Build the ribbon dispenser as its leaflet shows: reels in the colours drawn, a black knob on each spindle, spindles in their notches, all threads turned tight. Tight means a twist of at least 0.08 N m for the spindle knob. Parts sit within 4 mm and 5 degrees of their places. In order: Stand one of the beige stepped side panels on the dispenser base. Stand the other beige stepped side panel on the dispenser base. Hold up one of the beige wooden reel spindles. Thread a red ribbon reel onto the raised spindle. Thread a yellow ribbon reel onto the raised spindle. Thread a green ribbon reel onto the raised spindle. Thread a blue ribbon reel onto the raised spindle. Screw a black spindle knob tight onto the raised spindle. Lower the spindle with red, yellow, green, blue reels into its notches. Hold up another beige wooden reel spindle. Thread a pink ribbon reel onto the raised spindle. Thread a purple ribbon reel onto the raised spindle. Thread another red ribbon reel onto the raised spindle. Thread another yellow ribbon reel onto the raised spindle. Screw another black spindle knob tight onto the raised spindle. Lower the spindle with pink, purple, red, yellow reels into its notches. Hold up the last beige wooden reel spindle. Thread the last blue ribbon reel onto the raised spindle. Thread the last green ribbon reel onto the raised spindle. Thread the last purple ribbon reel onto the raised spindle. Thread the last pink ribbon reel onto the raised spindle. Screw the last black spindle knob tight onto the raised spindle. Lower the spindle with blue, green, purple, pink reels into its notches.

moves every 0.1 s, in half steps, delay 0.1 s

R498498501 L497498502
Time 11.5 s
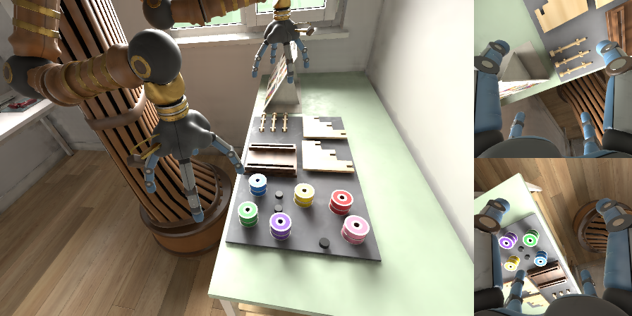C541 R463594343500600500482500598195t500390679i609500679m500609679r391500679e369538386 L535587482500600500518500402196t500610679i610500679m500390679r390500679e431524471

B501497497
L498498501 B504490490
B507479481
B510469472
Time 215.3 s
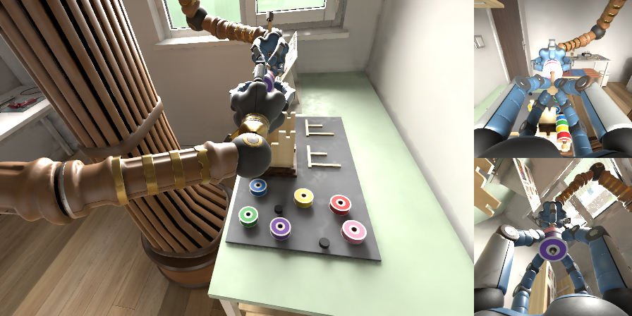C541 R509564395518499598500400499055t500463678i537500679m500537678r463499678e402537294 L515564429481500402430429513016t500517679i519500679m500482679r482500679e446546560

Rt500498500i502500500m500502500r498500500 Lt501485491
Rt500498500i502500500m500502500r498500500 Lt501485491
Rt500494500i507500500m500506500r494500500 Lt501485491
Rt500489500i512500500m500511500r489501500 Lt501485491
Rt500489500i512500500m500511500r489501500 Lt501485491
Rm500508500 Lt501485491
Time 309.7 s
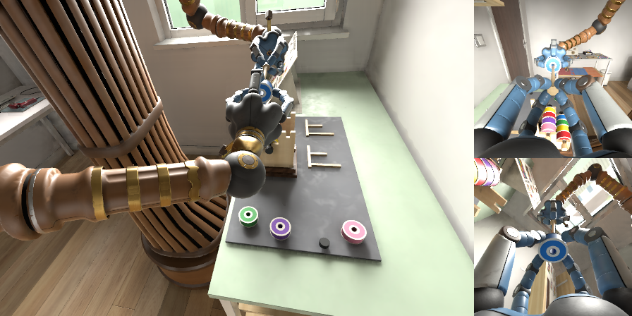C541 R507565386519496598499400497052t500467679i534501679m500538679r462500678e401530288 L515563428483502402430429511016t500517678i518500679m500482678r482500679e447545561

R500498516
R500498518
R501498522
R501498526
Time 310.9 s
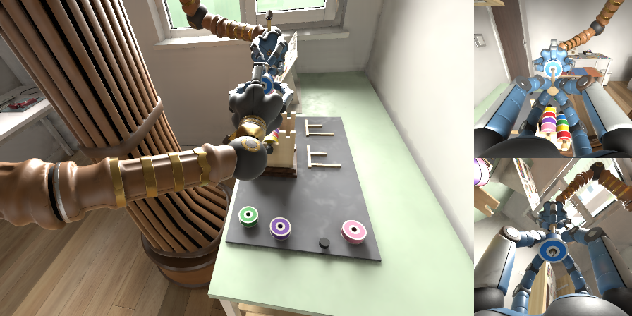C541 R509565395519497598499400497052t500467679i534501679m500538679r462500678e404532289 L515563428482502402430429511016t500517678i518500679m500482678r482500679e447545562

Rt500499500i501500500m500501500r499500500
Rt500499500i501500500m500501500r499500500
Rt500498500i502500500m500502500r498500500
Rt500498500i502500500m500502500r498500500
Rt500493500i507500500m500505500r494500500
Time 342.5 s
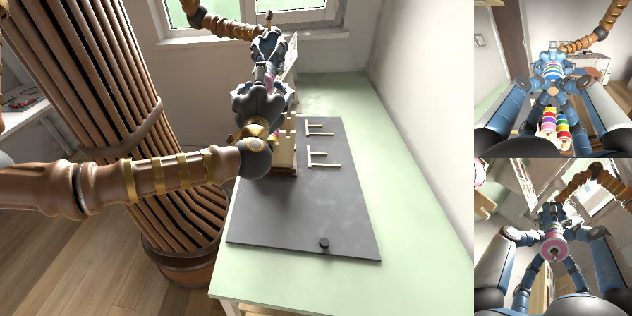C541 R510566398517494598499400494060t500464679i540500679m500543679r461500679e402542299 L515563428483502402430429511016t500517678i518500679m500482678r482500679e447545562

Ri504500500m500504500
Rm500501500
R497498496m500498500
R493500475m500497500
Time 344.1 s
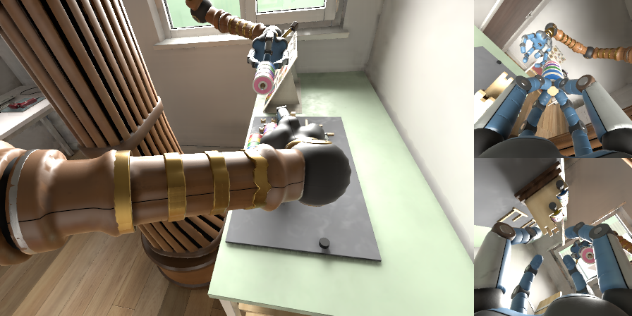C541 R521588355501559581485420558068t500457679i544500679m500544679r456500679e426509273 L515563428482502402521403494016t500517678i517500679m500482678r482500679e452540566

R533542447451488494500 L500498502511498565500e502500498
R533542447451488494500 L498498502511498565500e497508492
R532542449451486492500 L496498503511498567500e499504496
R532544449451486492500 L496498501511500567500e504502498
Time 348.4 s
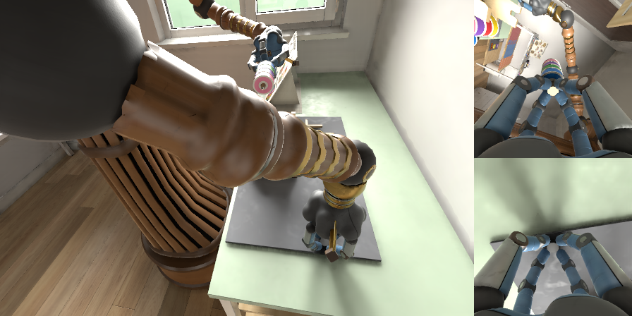C541 R541640322500600500459500591023t500480680i521500680m500522680r478500680e469504284 L515563429482502402595474483016t500517678i517500678m500482678r482500679e455536569

Rt500505497i491500495m500493496r509500495
Rt500510494i484500491m500487492r516500492
Rt500514493i479500489m500483489r521500489
Ri480500489
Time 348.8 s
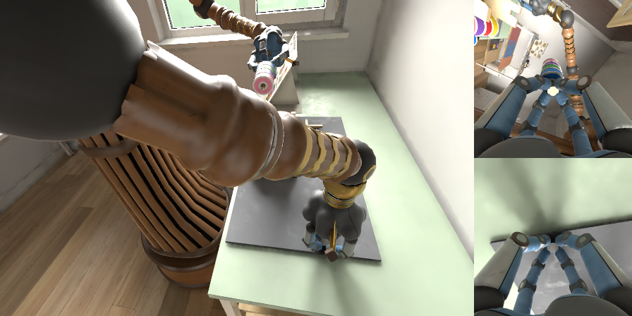C541 R541641322500600500459500591020t500480679i519500679m500520679r480500679e469504284 L515563429482502402595474483016t500517678i517500678m500482678r482500679e455536569

hold
hold
R498474500 Lt499484490i476502485m501519489r524500485
R498446502
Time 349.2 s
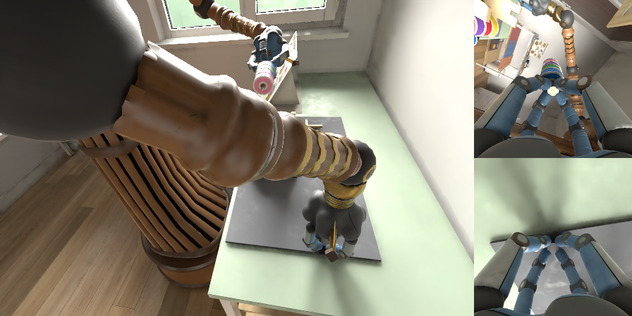C541 R541640322500600500459500591020t500481679i519500679m500520679r480500679e468503283 L515563429482502402595474483016t500517678i517500678m500482678r482500679e455536569

R495424505504500498500
R489416511510498497500
R479418525523496493500r519498490e446462459
R469424538535492487500e424476457
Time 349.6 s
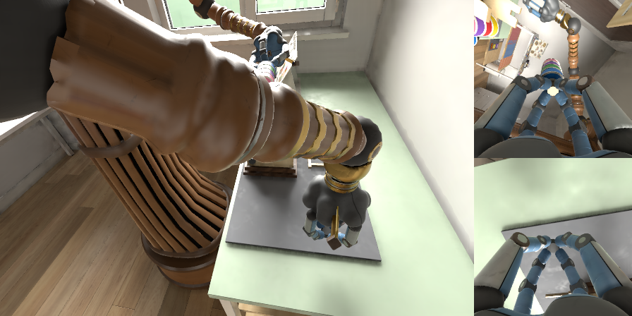C541 R540624324503600506458496591020t500481679i519500679m500520679r480500679e460493275 L515563429482502402595474483016t500517678i517500678m500482678r482500679e455536569

R464434545542492484500
R462442547544492484500
R464448547545492486500
R466448547546492484500
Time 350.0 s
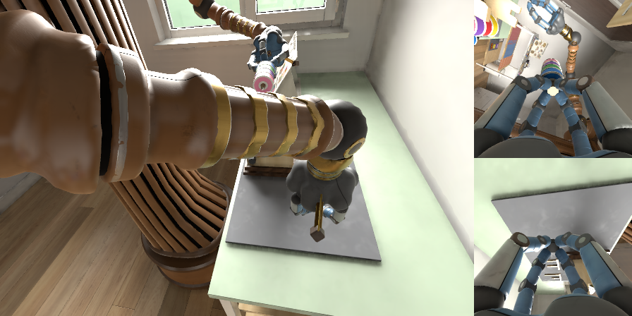C541 R532609335512593535451475584020t500481679i519500679m500520679r480500679e439494268 L515563429482502402595474483016t500517678i517500678m500482678r482500679e455536569

R464448549546492484500
R464446549544492484500
R464448551544492484500
R464450551546492484500e420574537
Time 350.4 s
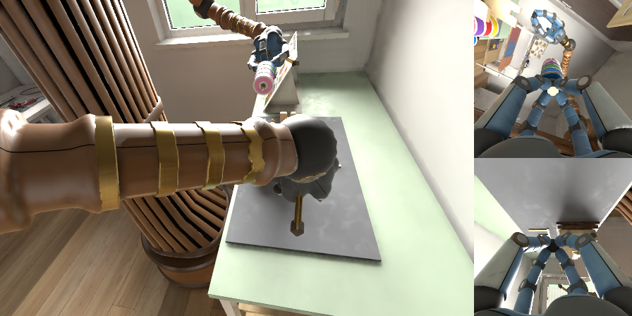C541 R525597346519575563442457569020t500481679i519500679m500520678r480500679e417507271 L515563429482502402595474483016t500517678i517500678m500482678r482500679e455536569

R464450551546490482500e429574544
R466448551546490482500e438576550 Lt499484491i477502486r524501485
R467448553546492484500e449576555
R467450553546492484500e457574558
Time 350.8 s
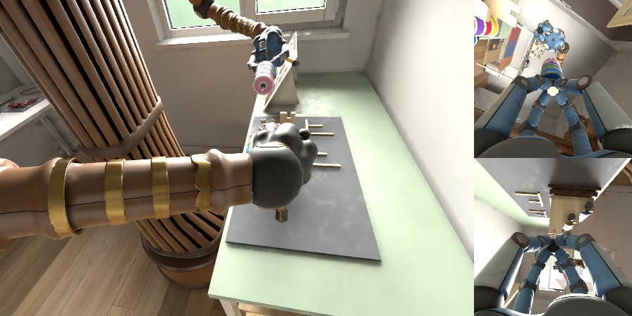C541 R517585357523547585432445549020t500481679i519500679m500520678r480500679e402521281 L515563429482502402595474483016t500517678i517500678m500482678r482500679e456536569

R466450551544492484500e466570561
R467450553544490484500e474566562
R467450557544490482500e484562563
R470454560542492484500e490558560
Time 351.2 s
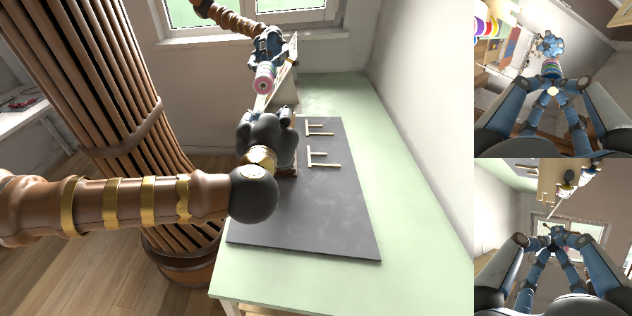C541 R510573369521515597423442526020t500481679i519500679m500520678r480500679e395535294 L515563429482502402595474483016t500517678i517500678m500482678r482500679e456536569

R482464561531494490500e498546549
R493478557519496493500e508534533
R499488551
R501496540t500513493m498484491r519497490
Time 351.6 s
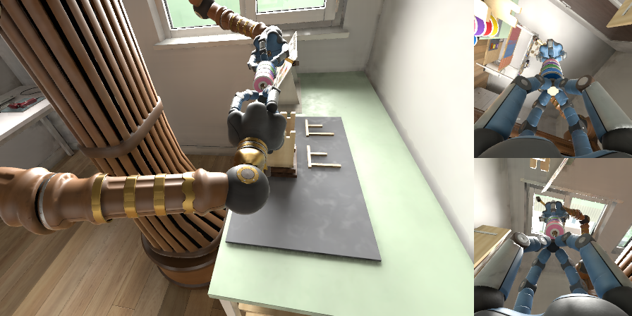C541 R507566381518494598418444512020t500481679i519500679m500520678r480500679e395542302 L515563429482502402595474483016t500517678i517500678m500482678r482500679e456536569

R501498522
Lt499484490i477501486r525501484
hold
hold
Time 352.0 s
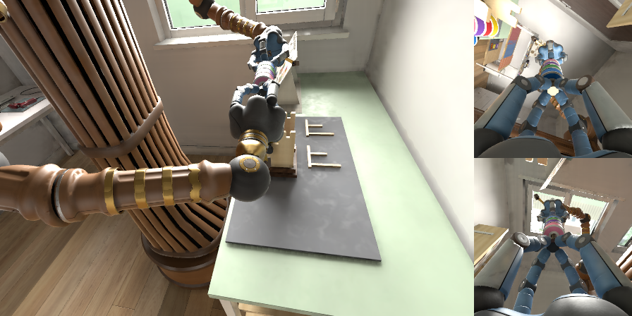C541 R508566385518494598418444511020t500481679i519500679m499520678r480499679e395543302 L515563429482502402595474483016t500517678i517500678m500482678r482500679e456536569

hold
R497500504
R497500506502502500500
R497500508
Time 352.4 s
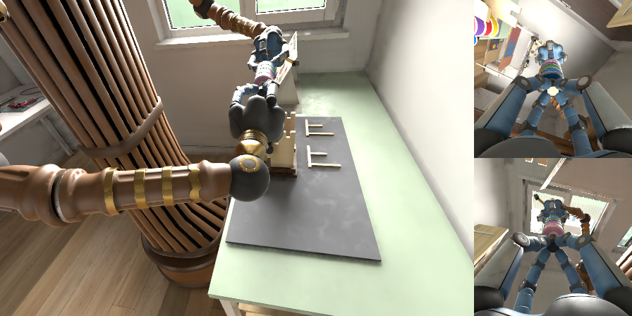C541 R508566386518494598418444511020t500481679i519500679m499520678r480499679e395544303 L515563429482502402595474483016t500517678i517500678m500482678r482500679e456536569

R497500508
R499498506
R499498506
R499498506
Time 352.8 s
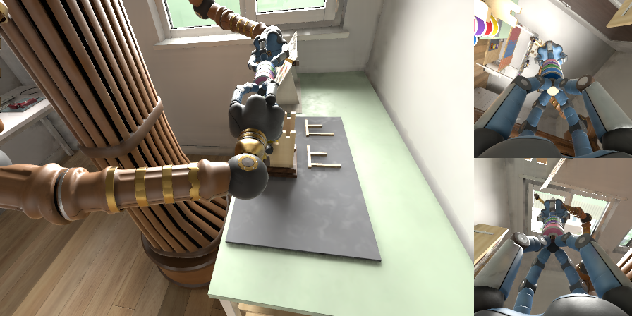C541 R508566387518493598418444512020t500481679i519500679m499520678r480499679e395544304 L515563429482502402595474483016t500517678i517500678m500482678r482500679e456536569

R499498506
hold
hold
R498500500i481499489m500484491r519498489
hold
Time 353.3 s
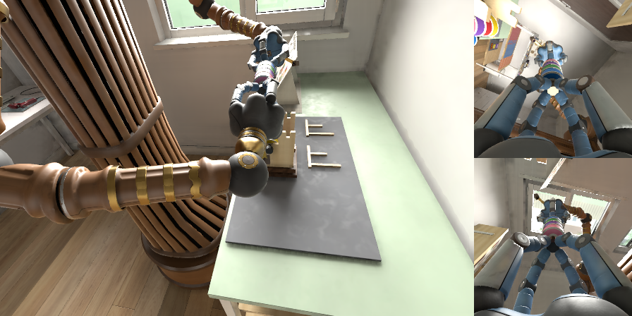C541 R508566388519493598418444512020t500481679i519500679m499520678r480499679e395544304 L515563429482502402595474483016t500517678i517500678m500482678r482500679e456536569

hold
hold
R498498502e505496493
R499498504501500506500 L496498501499500494500
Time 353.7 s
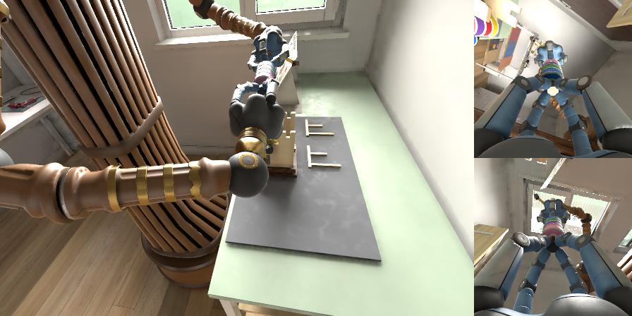C541 R508566388519493598418444512020t500481679i519500679m500520678r480499679e395544303 L515563429482502402595474483016t500517678i517500678m500482678r482500679e456536569

R497498504508498545500 L496498501493500461500
R496496502513496587500e523456445 L498498500486502423500e464538468
R496496501517494603500e533442431 L498498498484502405500
R498496500518494607500 L498500498483502403500
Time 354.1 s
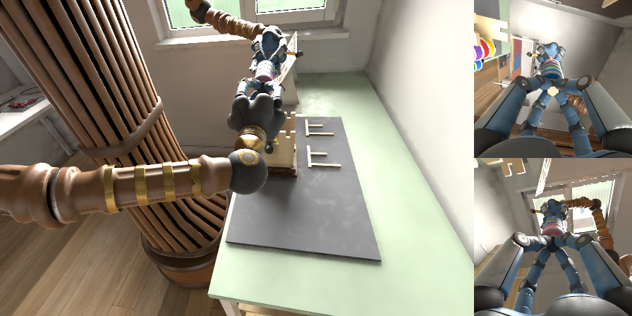C541 R508565389519495598459409503020t500481679i519500679m500520678r480500679e399536293 L515563429483502402571431486016t500517678i517500678m500482678r482500679e448542564

R498496500518494607500e544440438 L498500500483504403500e466540456
R498496502518496607500e551434439 L498498500483504403500
R498496502518496607500 L498498500482502406500
R498496500518496605500e558436452 L498498500482502406500e474530459
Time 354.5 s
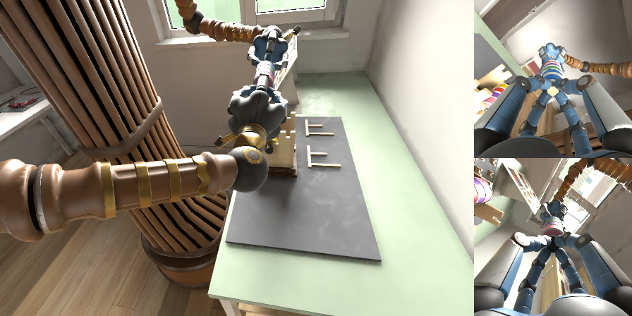C541 R508565389518497598539409490020t500481679i519500679m500520678r480500679e409522280 L515563429483502402506400497016t500517678i518500678m500482678r483500679e440551554

R498496500517496599500 L498500500484502409500
R498496502516496595500e545460476 L498500500485502415500
R498496502516496593500e523482491 L498498500485502417500
R498496502516496591500e510496499 L498498500487502417500
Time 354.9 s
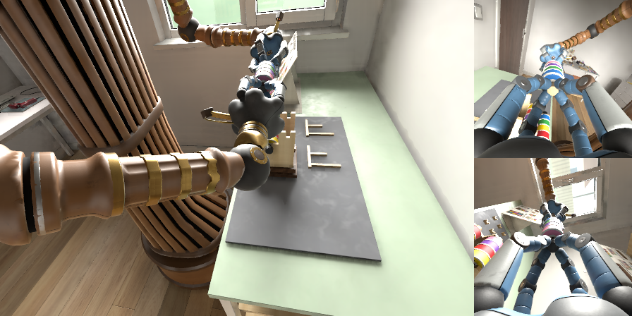C541 R508564389517498599591462483020t500481679i519500679m500520678r480500679e419512274 L515563429483502401442419508016t500517678i518500679m500482678r483500679e435556546

R498496502516498591500e504502501 L496498503487502417500
R498498502516498593500e504502499 L496498503485502417500
R498498502516496593500e504502501 L498498500485504417500e492514473
R500498502516496593500e504502501 L500498500485504417500
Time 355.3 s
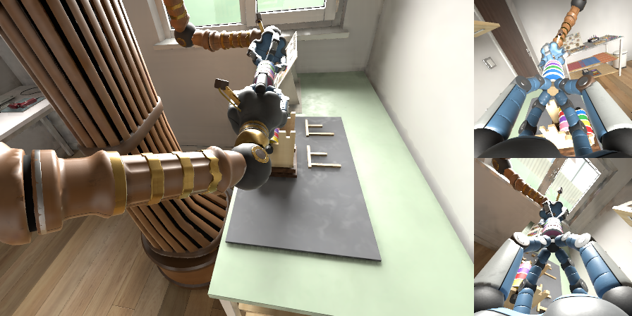C541 R508564389516498599593533485020t500481679i519500679m500520678r480500679e420512274 L515563429483502402406471516016t500517678i518500679m500482678r483500679e432559540

R500498502516498593500e502502502 L498500502485502417500
R498498502514498593500e500504502 L496500502485502417500
R498496502514498591500e500502502 L498498502485502417500
R498498502516498591500e500504502 L498498502487502417500
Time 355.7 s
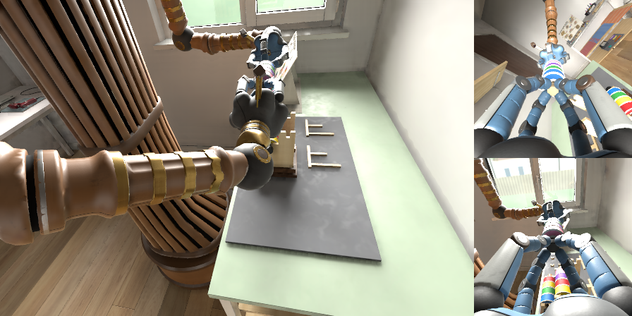C541 R508564389516498599549587494020t500481679i519500679m500520678r480500679e420512274 L515563429483502402408535517016t500517678i518500679m500482678r483500679e430561535

R498498502516498593500e500506502 L498498502487502417500
R498500502516498593500e498506502 L498498502485502417500
R498498502516498593500e498504502 L498498500485502417500
R498498502516498593500e498504502 L498498500485502417500
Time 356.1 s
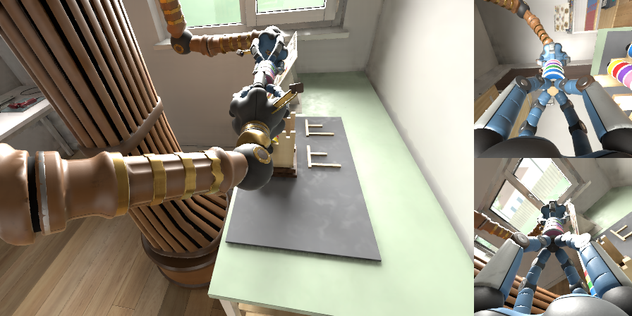C541 R508564389516497599480598507020t500481679i519500679m500520678r480500679e419513274 L515563429483502402447584511016t500517678i518500678m500482678r483500679e428563531

R498500502516498593500e498504502 L496498503485502417500
R499500504516498593500e496504503 L498498502485502417500
R497500504516498593500e496502503 L498498502485502415500
R496500503516498593500e496500501 L496500501487502417500
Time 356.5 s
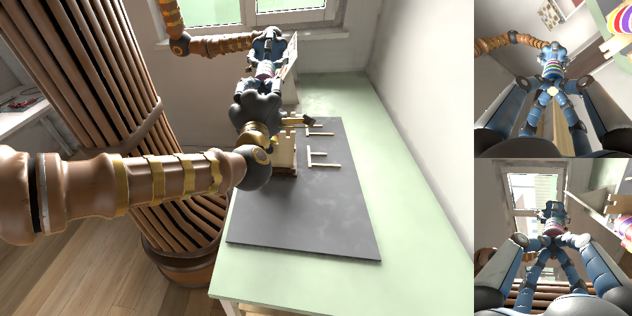C541 R508564389517496598421559516020t500481679i519500679m500520678r480500679e419513275 L515563429482502402509600500016t500517678i518500679m500482678r483500679e427564527

R496498503516498593500e498500500 L498500500487500417500
R496498503516498593500e498500498 L498498502485502417500
R497498504513498585500e498500500 L498498502486502423500
R499498504509498551500 L498500502492500453500
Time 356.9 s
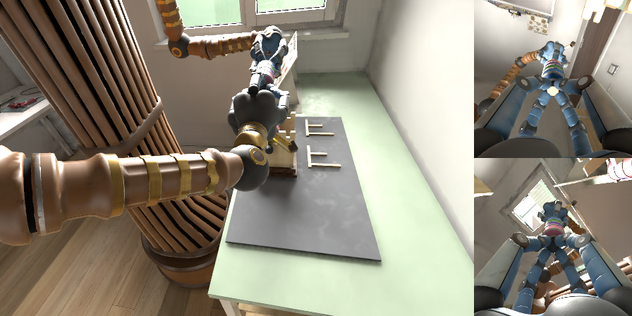C541 R508564389518497598402493518020t500481679i519500679m500520678r480500679e417513275 L515563429483502402565576490016t500517678i518500679m500482678r483500679e427565524

R498498502502500518500 L498498502498500484500
hold
Rt500514492i482499490m498485491r519496489
L496500503
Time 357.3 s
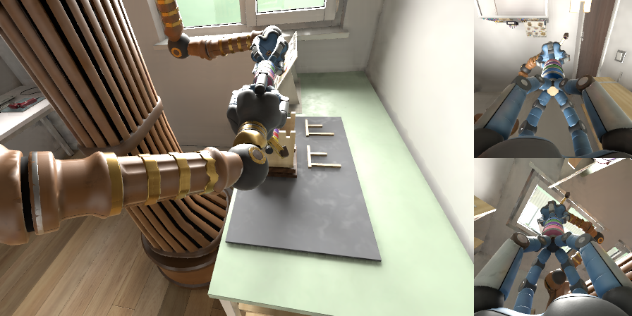C541 R508564389519497598403485518019t500481679i519500679m500520678r480500679e418512274 L515563429483502402570571489016t500517678i518500679m500482678r483500679e426565524

hold
R499498504
hold
hold
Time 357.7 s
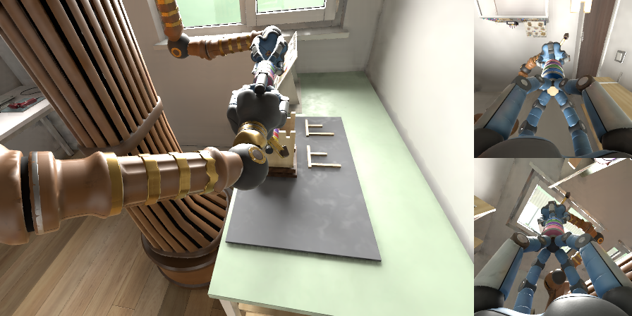C541 R508564389519497598403485518019t500481679i519500679m500520678r480499679e418512274 L515563429483502402570571490016t500517678i518500679m500482678r483500679e426565524

hold
Rt500507496i490500495m499492496r510498495e497510504
Rt500500501i499500500m500499500r501500500e491514507
R497500504t500499500i501500500m500501500r499500500
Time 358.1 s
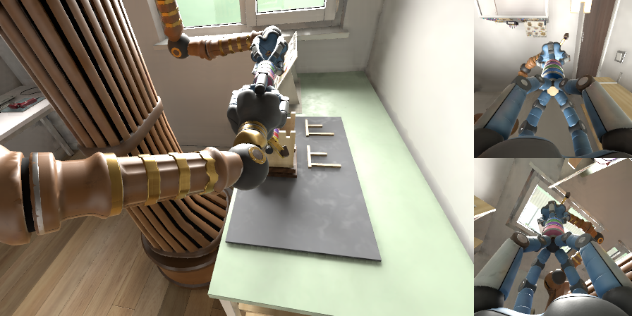C541 R508564389519497598403485518021t500480679i520500680m500520678r479499679e417514275 L515563429483502402570571490016t500517678i518500679m500482678r483500679e426565524

Rt500499500i501500500m500502500r499500500
Rt500498499i502500499m500502499r498500499
R498498502500500502500t500498499i502500499m500503499r497500499
Rt500491499i510500499m500508500r491500499
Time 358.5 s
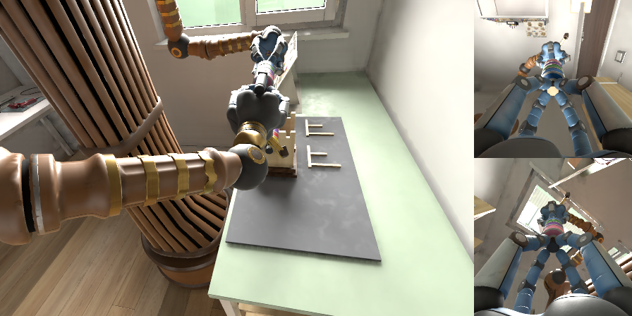C541 R508564389519497598403484518026t500477679i522500679m500523678r477500679e416514275 L515563429483502402570571490016t500517678i518500679m500482678r483500679e426565524

R498498502t500487500i517500499m500514501r487500500
Rt500485500i518500499m500516501r485500500 L498498502
Ri511500500m500511500 Lt499485491i477501487m499520489
Rm500506500
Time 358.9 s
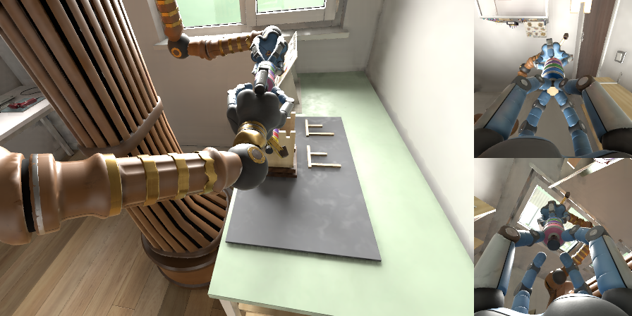C541 R508564389519497598403484518056t500462679i539500678m500538678r463500678e416514275 L515563429483503402570571490016t500517678i518500679m500482679r483500679e426565524

hold
R498500502497500478500e480528517 L498498502500500514500t499485491m500521488
R498504502490500441500 L498498502505500540500
R498504502485502415500 L496498503510498559500
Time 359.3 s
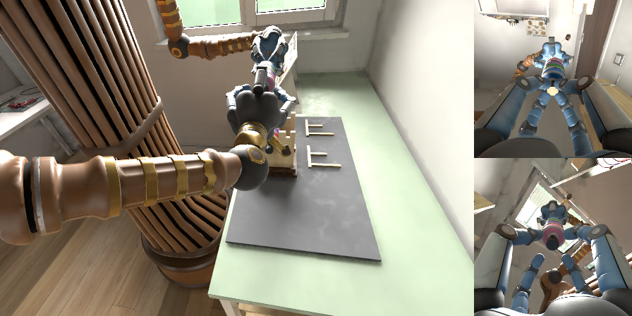C541 R508565389518496598402505518060t500461679i540500678m500540678r460500679e412520279 L515563429482502402559580491016t500517678i518500679m500482679r483500679e427565524

R496502503482504406500 L496498503511498569500e504496512
R498500502481504402500 L498500502511498571500
R499498504482502408500e469544540 L500498502511498565500
R500498502483502415500 L501498504510498561500
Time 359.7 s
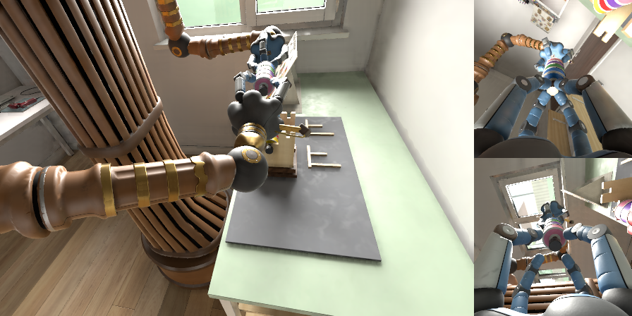C541 R508565389518497598432571515060t500460679i540500678m500540678r460500679e402531289 L515563429483503401511599501016t500517678i518500679m500482679r483500679e427564527

R498500502482502412500e475540542 L498498502510500563500e506496513
R498500502481502404500 L496498502509498569500
R498498502483502403500 L496498502511498569500
R498498502484502407500e482538549 L498500502511498565500e508496511
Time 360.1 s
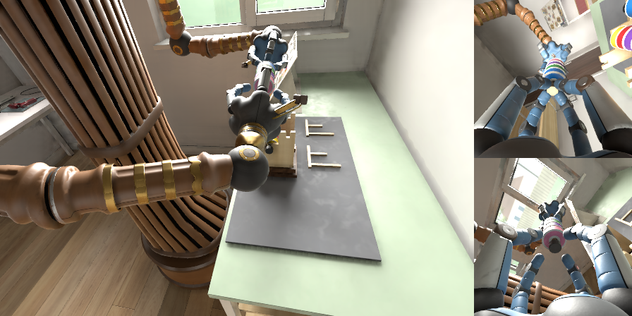C541 R508565389518497598496600504060t500460679i540500678m500540678r460500679e396541300 L515563429483503402460591509016t500517678i518500679m500482679r483500678e428564529

R498498502482502412500e493520525 L498500500510498563500
R498498502482502412500e499506508 L498498502510498563500
R498500502484502411500e502500500 L498498502508498563500
R498500502484502411500e504498498 L498498500508498563500t499485491i476501485m499522487r524501485
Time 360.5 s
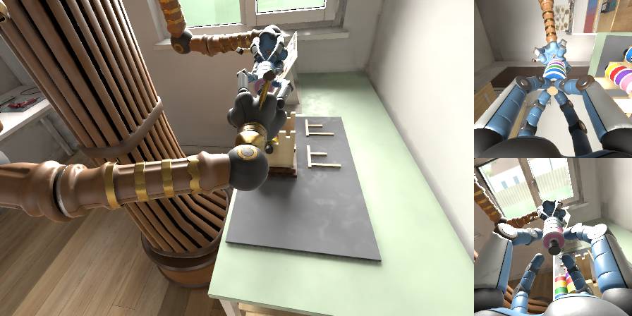C541 R508565389518497598561579491060t500460679i540500678m500540678r460500679e395544303 L515563429483503401422561515016t500517678i518500679m501482679r483500678e429562533

R498498502482502412500e502500498 L498498500510500563500
R498498502482502412500e502500498 L498498502510500563500
R498498500484502411500e502498498 L498500502510498563500
R498498500484502409500e502498500 L498498502510498563500
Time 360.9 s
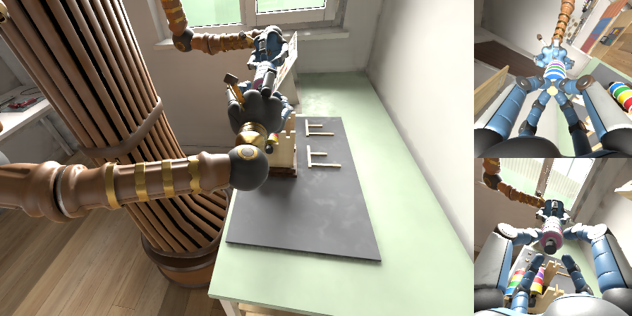C541 R508565389518497598596521483060t500460679i540500678m500540678r460500679e395544303 L515563429483503402403515518016t500517678i518500679m501482679r483500678e431561536

R498500502482502410500e502500500 L496498503511498565500
R498500502482504412500e502500498 L496500503511498565500
R498498502484504411500e502498498 L498498500510498563500
R496498501484502411500e502500498 L498498500508498563500
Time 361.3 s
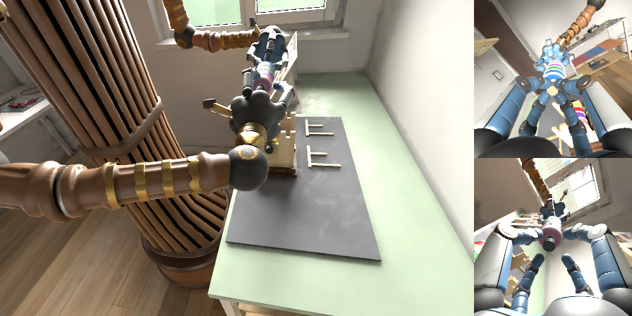C541 R508565389519497598586453482060t500460679i540500678m500540678r460500679e395543303 L515563429482503402408465516016t500517678i518500679m501482679r483500678e432559541

R496498501482502412500e504500499 L498498502510498563500
R498498502482502410500e502500498 L498498502510498563500t499485492i476500485r523502486
R498498502482502410500e504498497 L498498502510498563500
R498500502482504412500e502500500 L498500502510498563500
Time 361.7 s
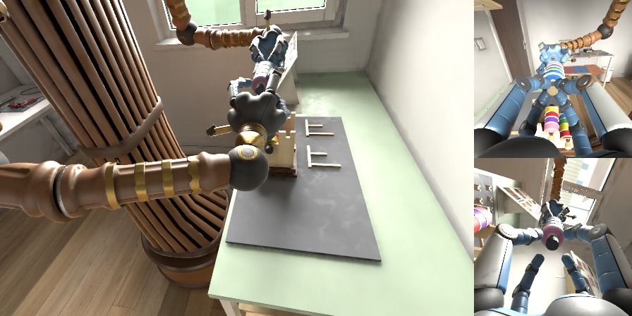C541 R508565389518497598535407491060t500460679i540500678m500540678r460500679e395544303 L515563429482503402435424510016t500517678i518500679m501482679r483500678e435557545

R498500500484504411500e500500500 L498498502510498563500
R498498500484502411500e502500500 L498498500510498563500
R498498500483502417500e502500498 L496498501510498559500
R498500502489502449500e502500498 L498498500505498536500
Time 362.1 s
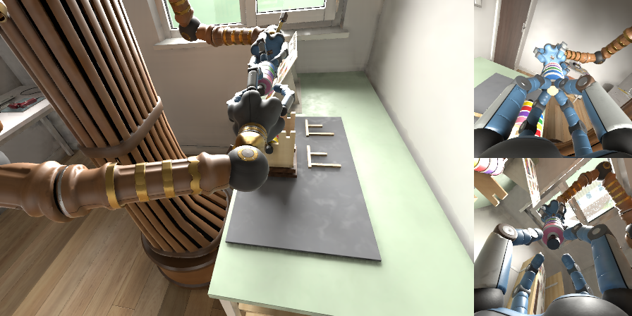C541 R508565389518497598470405503060t500460679i540500678m500540678r460500679e395544303 L515563429482503402478403501016t500517679i518500679m501482679r483500678e438553551

hold
R496498501500500498500
hold
hold
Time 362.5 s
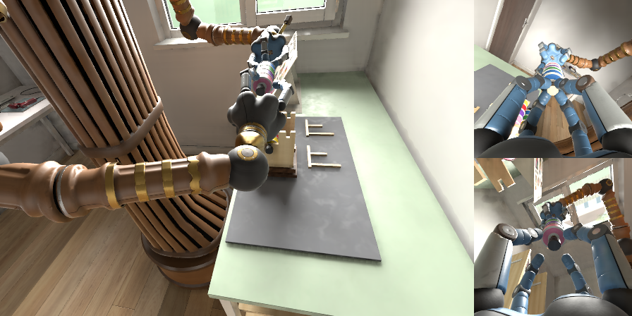C541 R508565389518497598463407504060t500460679i540500678m500540678r460500679e395544303 L515563429482503402482402501016t500517679i518500679m501482678r483500678e438553551

hold
hold
hold
R500500500
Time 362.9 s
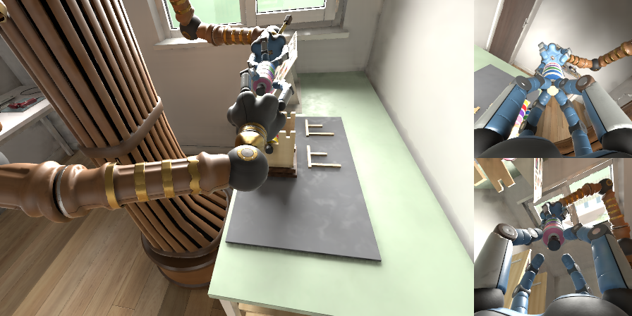C541 R508565389518497598463407504060t500460679i540500678m500540678r460500679e395544303 L515563429482503402482402501016t500517679i518500679m501482678r483500678e438553551

hold
Lt499484491i475499485m498521488
hold
hold
